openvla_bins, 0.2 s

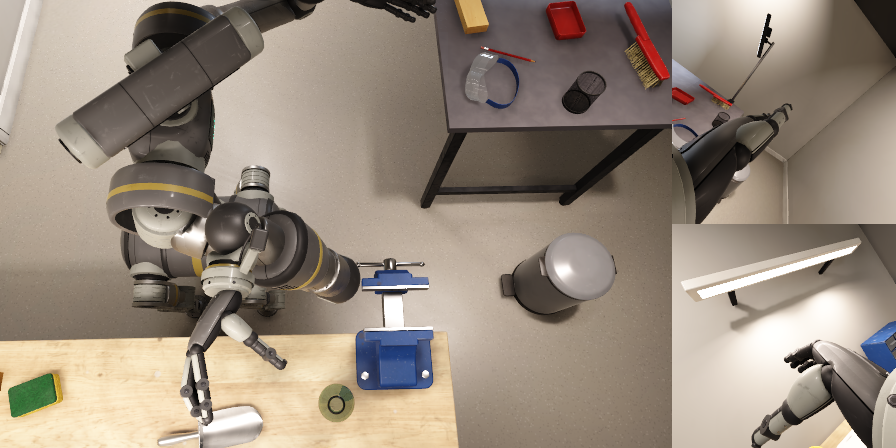R -106 187 529, 56 81 -14, -75 43 -50, 81, tips 13 -10 103, 18 89 104, 3 90 105, -11 90 102, -24 88 86. L 108 -362 829, 37 91 -18, -92 34 -21, 29, tips 57 -79 67, 22 -118 85, 3 -124 90, -14 -119 85, -31 -99 77. Camera 1973, 0 -34 -94

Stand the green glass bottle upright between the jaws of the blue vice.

128 128 128 128 128 128 255 128 128 128 128 128 128 128 128 128 128 128 128 128 128 128 128 128 128 128 128 128 78 127 130 131 129 131 131 128 135 132 128 132 131 128 130 131
